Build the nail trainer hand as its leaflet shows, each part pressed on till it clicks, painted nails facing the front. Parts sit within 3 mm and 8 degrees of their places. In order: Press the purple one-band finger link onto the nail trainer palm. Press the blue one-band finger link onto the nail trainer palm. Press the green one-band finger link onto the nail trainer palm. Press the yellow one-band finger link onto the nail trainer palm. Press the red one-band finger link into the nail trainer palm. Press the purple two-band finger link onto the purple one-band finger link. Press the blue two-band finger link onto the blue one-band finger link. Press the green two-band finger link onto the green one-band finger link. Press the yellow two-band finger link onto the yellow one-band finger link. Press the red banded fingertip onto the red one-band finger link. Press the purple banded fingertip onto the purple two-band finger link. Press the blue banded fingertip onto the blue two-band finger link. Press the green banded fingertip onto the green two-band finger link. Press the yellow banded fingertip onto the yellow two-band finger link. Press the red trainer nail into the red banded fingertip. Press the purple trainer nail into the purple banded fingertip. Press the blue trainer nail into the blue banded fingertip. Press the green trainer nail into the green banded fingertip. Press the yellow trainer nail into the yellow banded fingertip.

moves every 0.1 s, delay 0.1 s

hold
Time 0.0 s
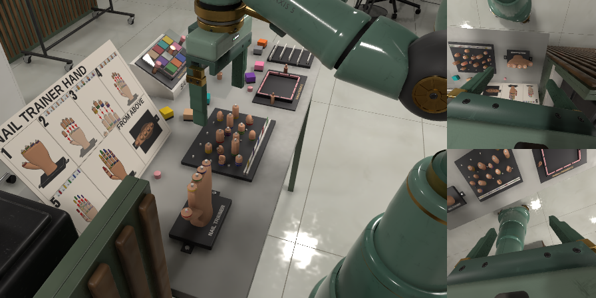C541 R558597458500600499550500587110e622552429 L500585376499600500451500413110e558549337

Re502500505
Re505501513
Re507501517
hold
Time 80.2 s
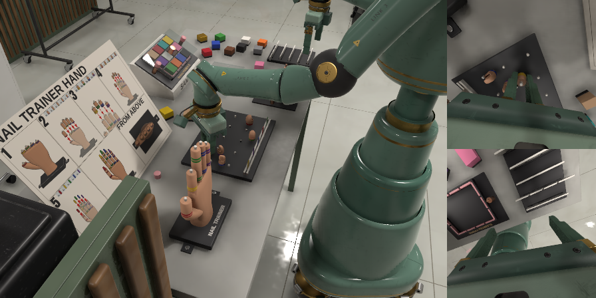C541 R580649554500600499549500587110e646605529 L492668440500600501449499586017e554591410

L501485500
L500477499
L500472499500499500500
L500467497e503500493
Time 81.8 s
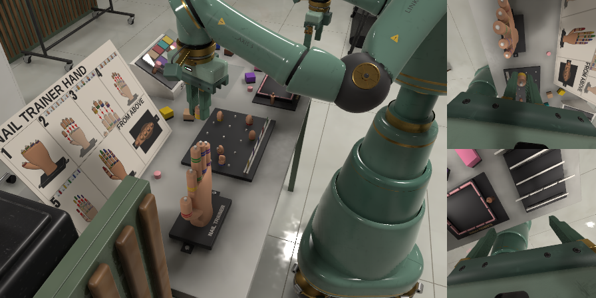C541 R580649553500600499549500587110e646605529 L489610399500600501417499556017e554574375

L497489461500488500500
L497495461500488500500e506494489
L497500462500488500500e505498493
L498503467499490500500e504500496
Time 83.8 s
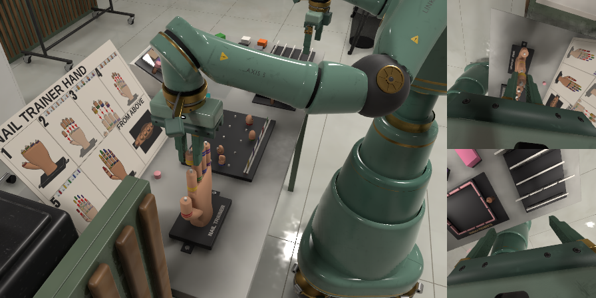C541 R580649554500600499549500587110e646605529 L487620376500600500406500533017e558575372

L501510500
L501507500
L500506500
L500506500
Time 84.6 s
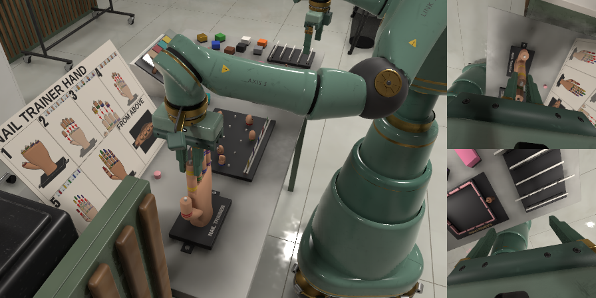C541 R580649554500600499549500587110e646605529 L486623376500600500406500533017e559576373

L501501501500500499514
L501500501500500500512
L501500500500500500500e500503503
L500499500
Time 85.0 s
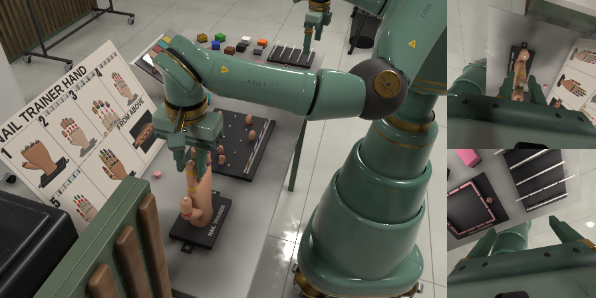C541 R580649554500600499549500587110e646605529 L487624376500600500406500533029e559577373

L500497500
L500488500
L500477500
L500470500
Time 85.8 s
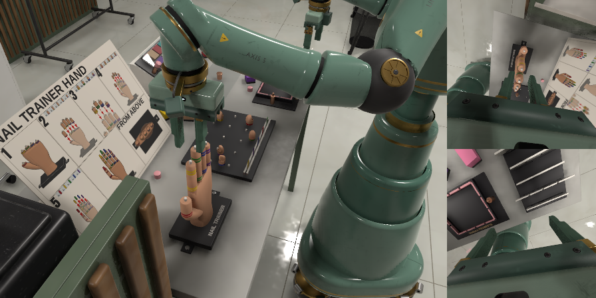C541 R580649553500600499549500587110e646605529 L487607378499600499405500532029e557569368

L510495525501494499500e502498497
L513502535500492500500e503503500
L515507542500490500500e502505502
L517512546500489499500e501507505
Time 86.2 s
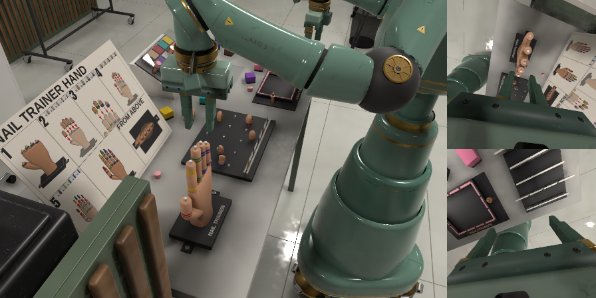C541 R580649554500600500549500587110e646605529 L492608392499600499402500521029e558569367

L518517547501489499500e500511509
L517521546501489500500e501515513
L517524546500489500500e501519517
L517527547501489500500e501522522
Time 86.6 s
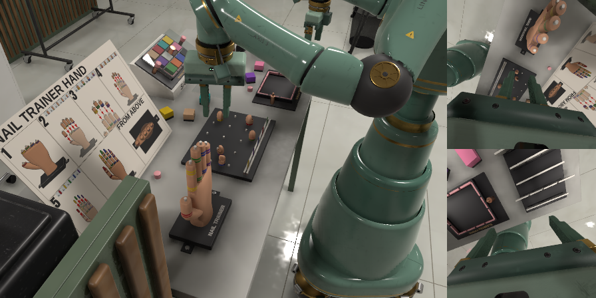C541 R580649553500600500549500587110e646605529 L499616412500600499400500504029e558575372

L517530547501489500500e503524525
L517531546500489500500e504525528
L517532545500489500500e506525530
L517532545501490500500e508524532
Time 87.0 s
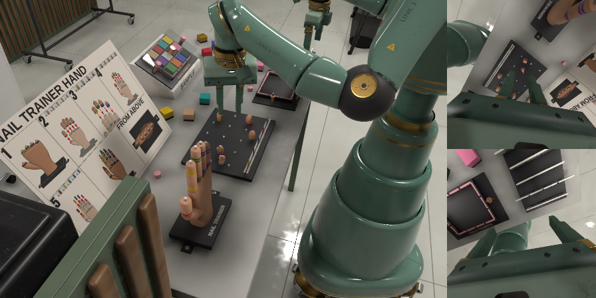C541 R580649554500600500549500587110e646605529 L507630432500600499401500487029e560586384

L517532546501490500500e509522534
L517532546500489501500e509521536
L517530546500489501500e510518536
L517529546500489500500
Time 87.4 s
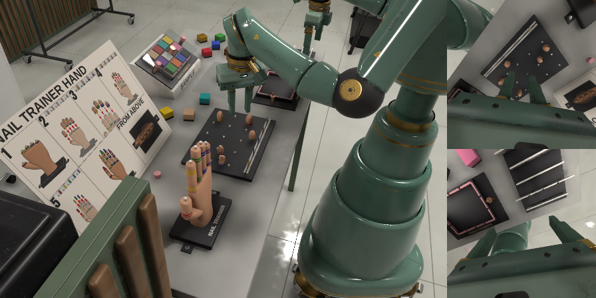C541 R580649554500600499549500587110e646605529 L514644452500600499404500471029e564595400

L516526544500490500500
L514523538500491501500
L512520530501493501500
L508516519501495501500
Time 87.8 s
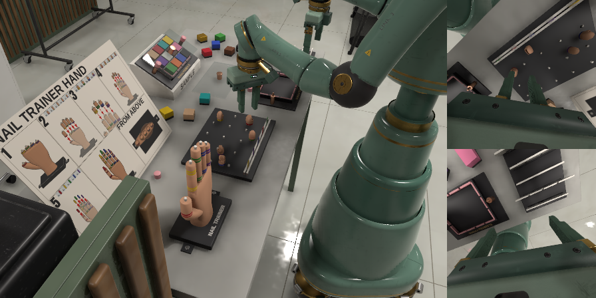C541 R580649554500600499549500587110e646605529 L520654468500600499409500459029e566599413

L504512511
L502507505500499500500
hold
hold
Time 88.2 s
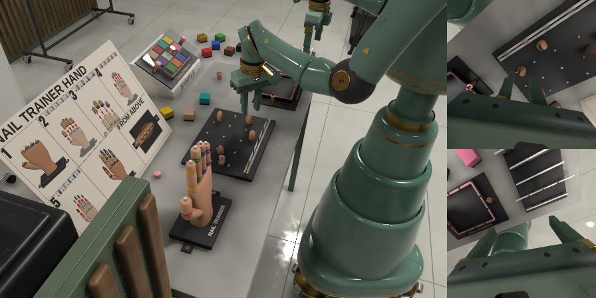C541 R580649554500600499549500587110e646605529 L521658471500600499410500456029e567599416

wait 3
L500500499
hold
L500499499
hold
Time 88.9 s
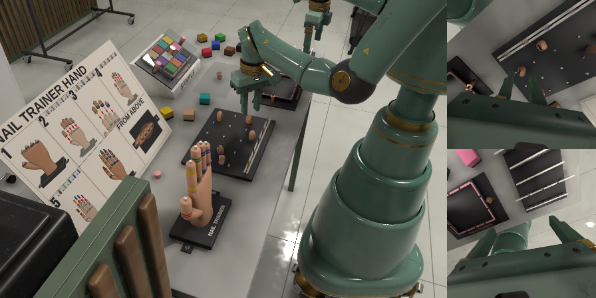C541 R580649554500600499549500587110e646605529 L521658471500600499410500456029e567599416

hold
L500506500
L499512500501499500500
L499515500
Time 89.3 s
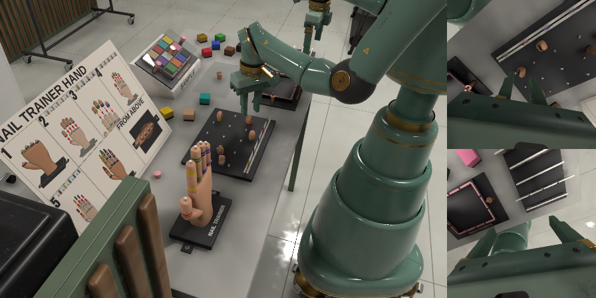C541 R580649554500600499549500587110e646605529 L521660471500600500410500456029e567599416

L500514499
L501512500
L501510500
L500506500
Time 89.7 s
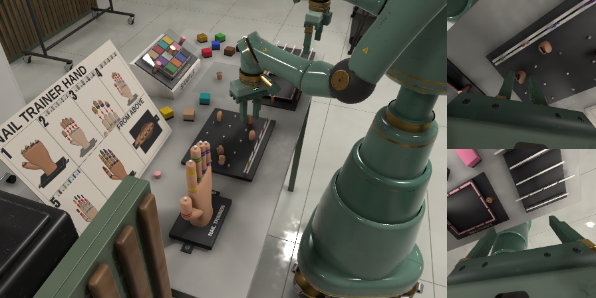C541 R580649554500600499549500587110e646605529 L521666471500600500410500456029e567599416

L500502500500500500471
hold
hold
hold
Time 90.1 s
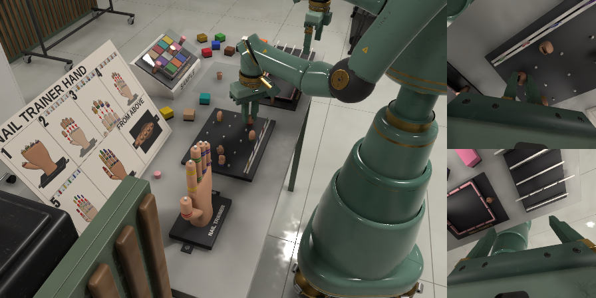C541 R580649554500600499549500587110e646605529 L521667471500600500410500456017e567599417

L500498500
L500490500
L500480499
L499473495500501500500
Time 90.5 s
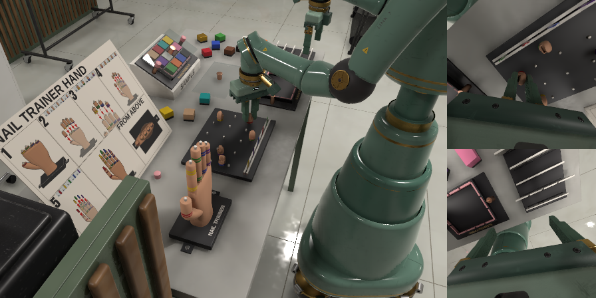C541 R580649554500600499549500587110e646605529 L520662471500600500410500456017e567599416

L497471490500502500500
L493469482500504500500
L490467473499506499500
L487466462499508499500
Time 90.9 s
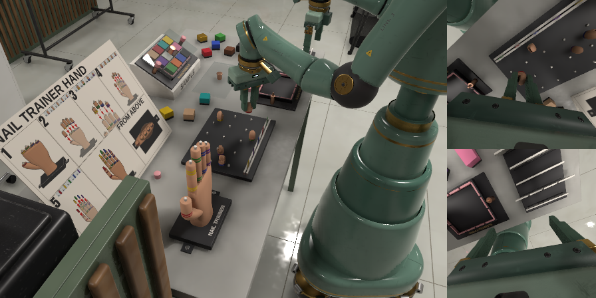C541 R580649554500600499549500587110e646605529 L518649464500600501408500461017e566598409

L484464453500510500500
L483464450500511500500e490485463
L482464449499511499500e489481463
L482465449499512499500e489477463
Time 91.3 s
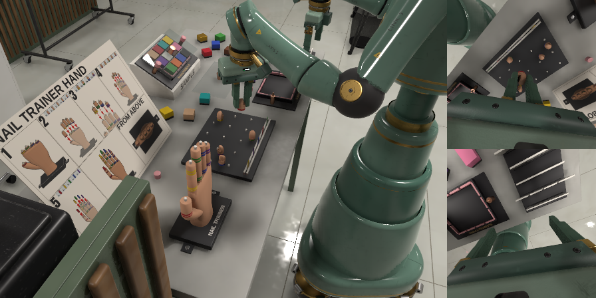C541 R580649553500600499549500587110e646605529 L510632441499600500403500478017e562591393

L482465450500512499500e490474463
L482466449500511500500e492474465
L482468449500511500500e494474469
L483470450500511499500e497476473
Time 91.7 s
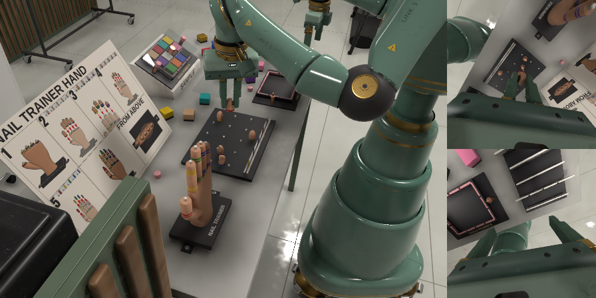C541 R580649553500600499549500587110e646605529 L503619422500600501400500493017e559581378

L483473451499511500500e498478477
L483476451499511500500e499482482
L482479450500510500500e500485486
L482484450500511500500
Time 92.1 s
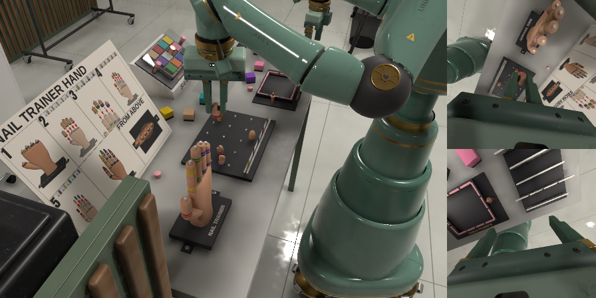C541 R580649554500600499549500587110e646605529 L496609401500600501400500509017e559573370

L483489451499511500500e499486489
L483494451499510501500e498490493
L483498452499510501500e496496500
L486504459499509501500e495503506
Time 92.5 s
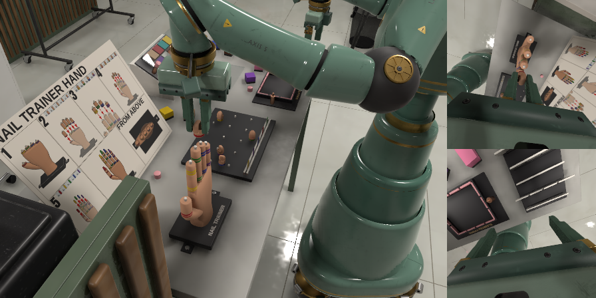C541 R580649553500600499549500587110e646605529 L488606379501600501403500525017e557568367

L489510468499507501500
L493517479499505501500
L496522488499503500500
L498525495
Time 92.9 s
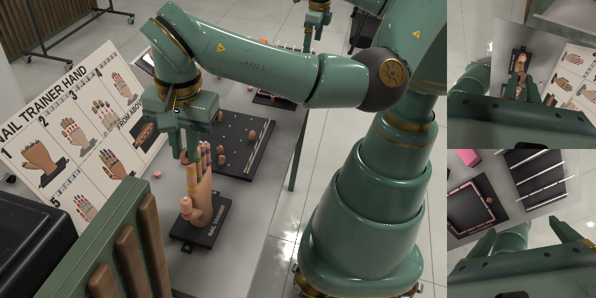C541 R580649553500600499549500587110e646605529 L485613369501600501406500533017e556571371

L499525499
L500524501499500501500
L500519501
L501510501
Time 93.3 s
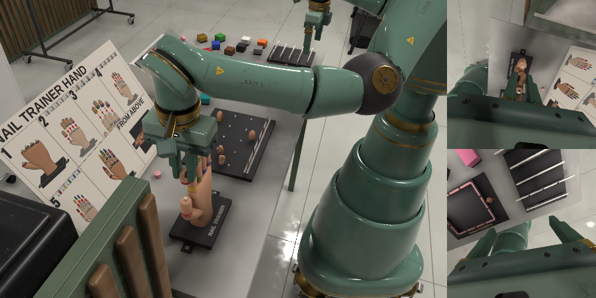C541 R580649554500600499549500587110e646605529 L484622369500600500406500533017e556575373

L501503500
hold
hold
L498507499
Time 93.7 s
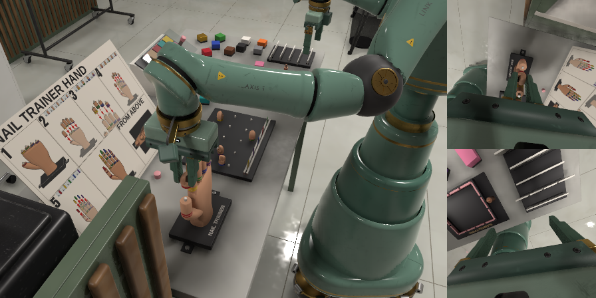C541 R580649553500600499549500587110e646605529 L485623369500600500406500533017e557575373

L497514499
L498517499
L499517500
L500513500
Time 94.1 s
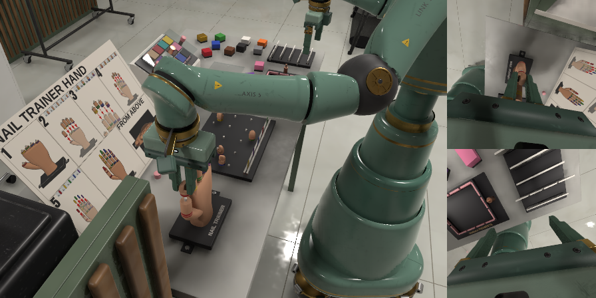C541 R580649553500600499549500587110e646605529 L484630368500600500406500533017e556576376

L501509500
L501507500
L501508500
L501509500
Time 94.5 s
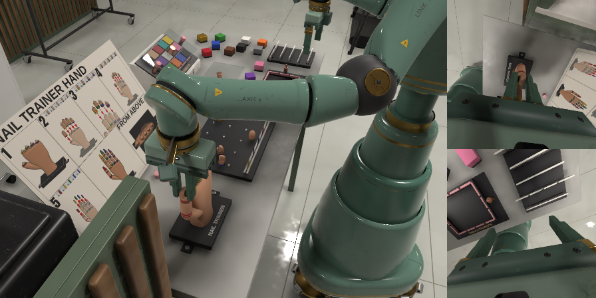C541 R580649554500600499549500587110e646605529 L483632368499600500406499533017e556577376

L501509500
L501508500
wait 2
L501503500
L501501500500500499514
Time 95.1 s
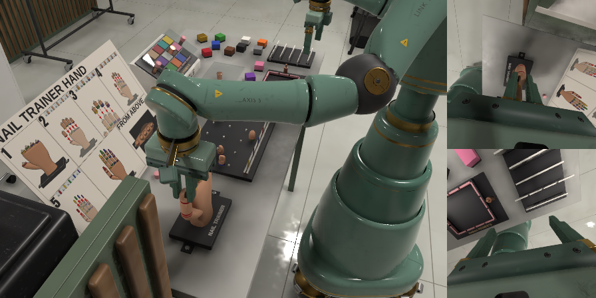C541 R580649554500600499549500587110e646605529 L483633368500600500406500533017e556577376

L501500500
hold
hold
L501497500
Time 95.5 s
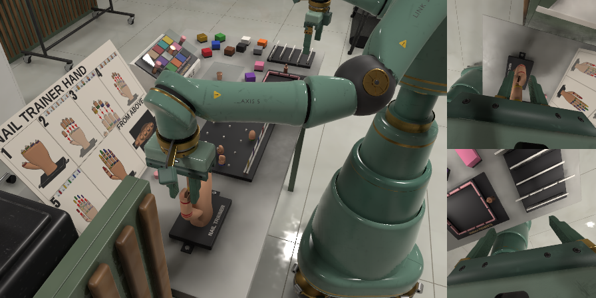C541 R580649554500600499549500587110e646605529 L484633368500600500406500533031e556577376

L500488500
L500477500500500500494e500497498
L500468500
L500463501
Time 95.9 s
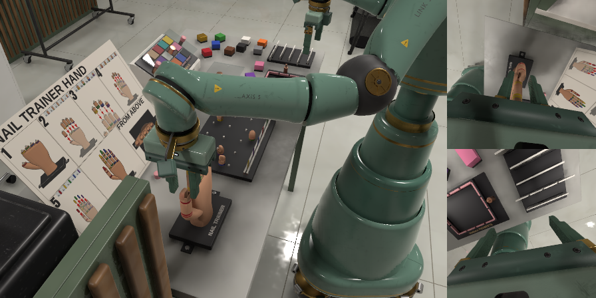C541 R580649553500600499549500587110e646605529 L484625368500600500406500533025e556576375

L501460503500499500500
L502462507500498500500
L503468514501495499500
L505475521501493499500
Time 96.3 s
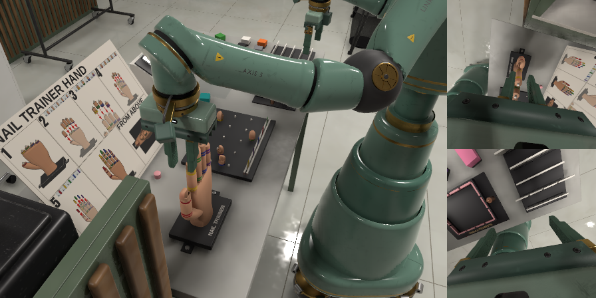C541 R580649553500600499549500587110e646605529 L484609371500600500404500529025e555571371

L507483529500490499500
L508491534500487499500e501496496
L509499537501486499500e501501500
L509506539501486500500
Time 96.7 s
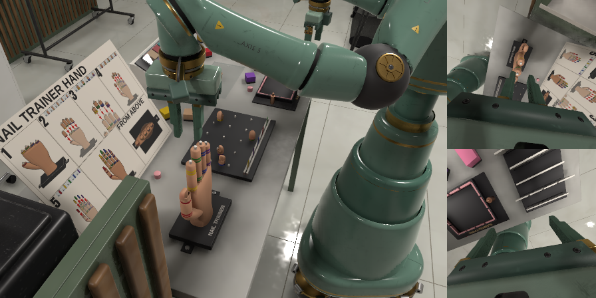C541 R580649554500600499549500587110e646605529 L487604385500600499401500513025e555569369

L510513539501486500500
L510519538501486499500
L509527538501486499500e501519516
L509533538500487500500e504525522
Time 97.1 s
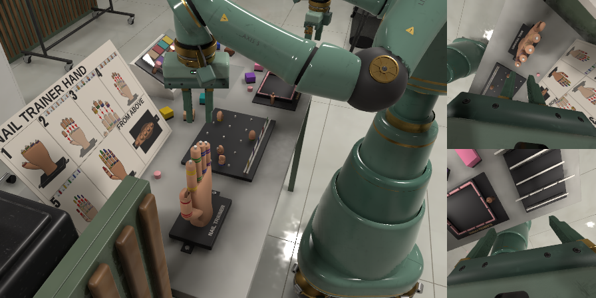C541 R580649553500600500549500587110e646605529 L491611399500600500400500494025e556574373

L509538538500487500500e506527525
L509540538500486500500e507526527
L510543538501486500500e509526529
L509543537500487501500e509524529
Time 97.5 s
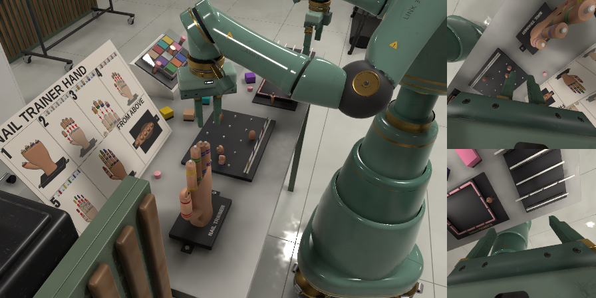C541 R580649554500600499549500587110e646605529 L495630418501600500404501471025e558585385

L510543537500487501500e509522530
L510542537500487500500
L508538531500489500500
L506534525500491501500
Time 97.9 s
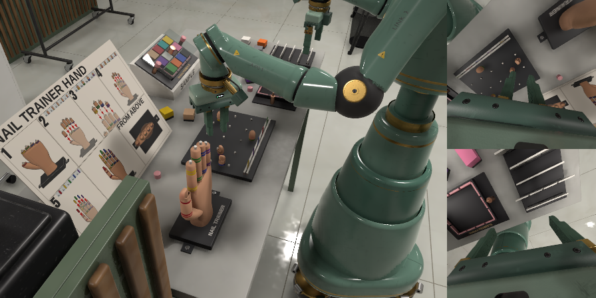C541 R580649554500600499549500587110e646605529 L499648433501600500411501454025e561593397

L504526515500494501500
L503520509500497501500
L501511504
L500504501
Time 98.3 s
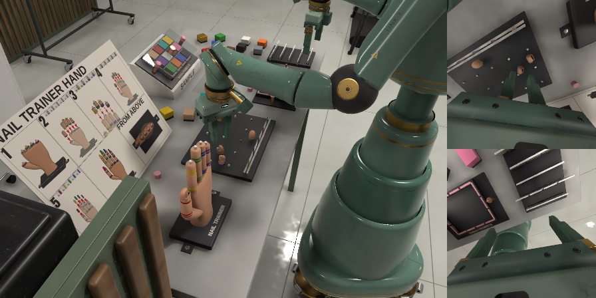C541 R580649554500600499549500587110e646605529 L500657438500600500414500449025e562595402

hold
hold
L501506499500498500500
L501513500
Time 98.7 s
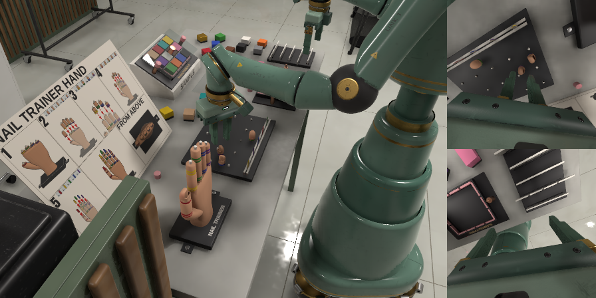C541 R580649554500600499549500587110e646605529 L500658438500600500415500448025e562595402

L501516500500498500500
L500515500
L500513500
L501510500
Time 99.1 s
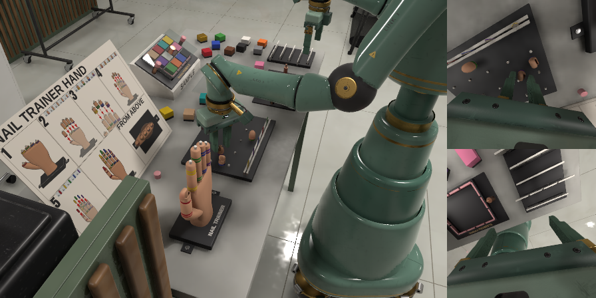C541 R580649554500600499549500587110e646605529 L500666438500600500416500446025e562595404

L501506500
L500503500501500500475
hold
hold
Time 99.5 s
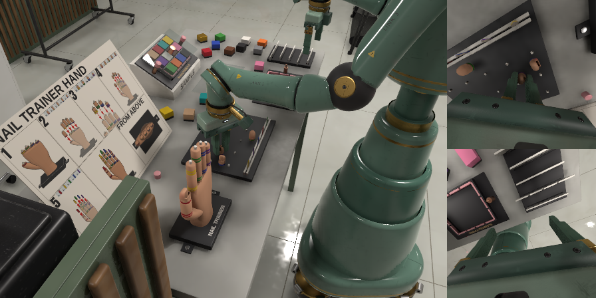C541 R580649554500600499549500587110e646605529 L500667438500600501415501447015e562595404

hold
L501498500
L501489500
L500479499
L499472498500497500500
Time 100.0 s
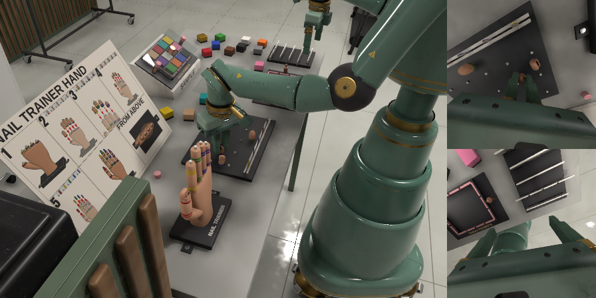C541 R580649554500600499549500587110e646605529 L500664438500600501416500447015e563595403

L500470495500492500500
L499467490499485499500
L498465485499479499500
L496463480500471499500e502500495
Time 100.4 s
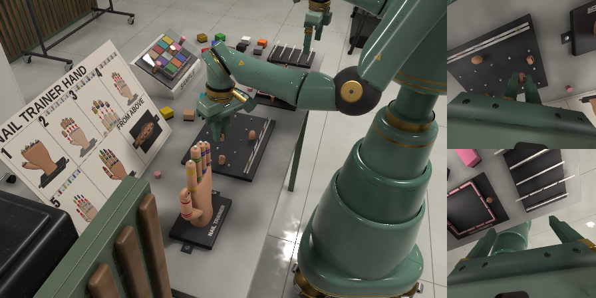C541 R580649554500600499549500587110e646605529 L499648433500600500428500430015e563594399

L496464475500464499500
L496464473499460499500
L496464473499460499500
L496465472500460499500e492487479
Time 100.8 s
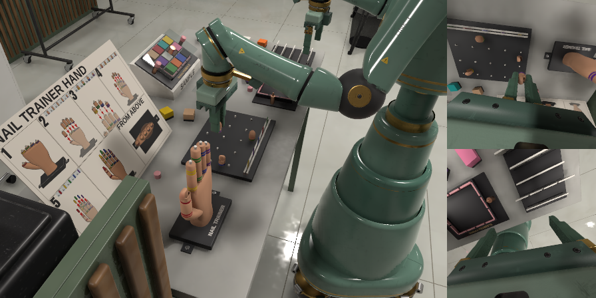C541 R580649554500600499549500587110e646605529 L498634424500600500469500405015e564594396

L496466472500460499500e487474460
L496469472500461499500e488470458
L496472472500461499500e492474467
L496475473500460499500e495477473
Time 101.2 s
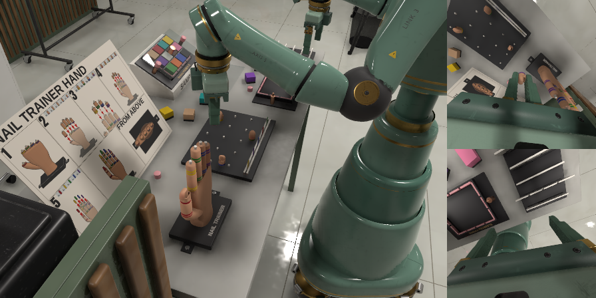C541 R580649553500600499549500587110e646605529 L496619410500600500534500406015e559583381

L496479474500460499500e497479476
L496484473500460500500e499480478
L497487473500462500500e501483481
L497490477500468500500e501486485
